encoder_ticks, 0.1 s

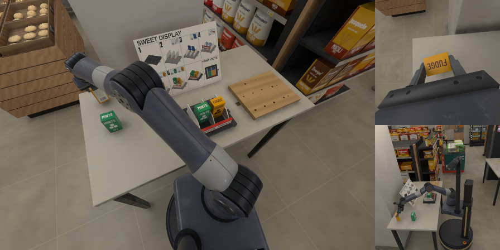R joints -44 63 37 -10 49 19, 623 497 960, 46 25 -85, 48 -88 0, 57. Torso joints 494. Base. Head -9 58. Camera 9 145 1504, 52 -8 -85, -16 -99 0
1552,2764,2473,1936,2611,2266,57,494,0,0,2048,1944,2713

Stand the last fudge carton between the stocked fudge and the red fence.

1564,2708,2474,1962,2682,2302,55,494,0,0,2048,1942,2712
